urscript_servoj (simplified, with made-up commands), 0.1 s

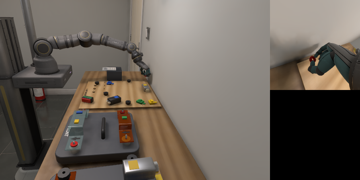R joints -20 74 -48 42 21 46 63, 718 -35 59, 17 11 -98, 54 -84 0, 8, tips 15 24 90, 15 52 92, 6 37 57. Torso joints 578. Base. Camera 475 -1091 424, 15 90 -40, 99 -14 5
servoj([-0.3407, 1.2964, -0.8405, 0.7317, 0.3605, 0.7956, 1.1038])
rq_move(229)
set_thumb([0.015, 0.024, 0.090])
set_index([0.015, 0.052, 0.092])
set_middle([0.006, 0.037, 0.057])
set_torso([0.578])
set_base([0.000, 0.000, 0.0000])

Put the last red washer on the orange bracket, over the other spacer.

servoj([-0.3746, 1.2324, -0.8428, 0.8143, 0.3530, 0.7868, 1.0778])
rq_move(238)
set_thumb([0.015, 0.025, 0.089])
set_index([0.016, 0.049, 0.090])
